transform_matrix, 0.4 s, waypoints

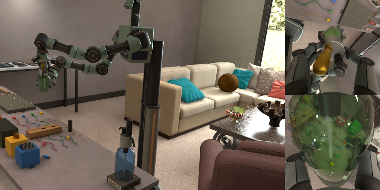R 685 -61 233, 53 55 -65, 84 -46 29, 66, tips 0 -43 144, 12 39 146, -12 42 146. L 677 10 372, -2 -57 -82, 64 -64 42, 46, tips 0 34 145, 12 -29 146, -12 -29 146. Base. Camera 637 1938 720, -32 -91 -26, -95 31 7
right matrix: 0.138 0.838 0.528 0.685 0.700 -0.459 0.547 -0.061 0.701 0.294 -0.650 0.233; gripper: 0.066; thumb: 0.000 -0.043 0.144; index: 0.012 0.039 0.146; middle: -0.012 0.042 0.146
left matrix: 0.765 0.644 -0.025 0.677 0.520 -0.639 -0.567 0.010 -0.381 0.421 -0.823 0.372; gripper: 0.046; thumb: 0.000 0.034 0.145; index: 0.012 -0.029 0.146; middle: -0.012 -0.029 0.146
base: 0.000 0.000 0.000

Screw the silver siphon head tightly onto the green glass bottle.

right matrix: 0.124 0.881 0.456 0.683 0.711 -0.399 0.578 -0.060 0.692 0.253 -0.676 0.235; gripper: 0.051; thumb: 0.000 -0.012 0.138; index: 0.012 0.009 0.139; middle: -0.012 0.012 0.139
left matrix: 0.981 -0.196 -0.005 0.677 -0.163 -0.804 -0.572 0.010 0.108 0.562 -0.820 0.371; gripper: 0.031; thumb: 0.000 0.000 0.133; index: 0.012 0.000 0.136; middle: -0.012 0.000 0.136
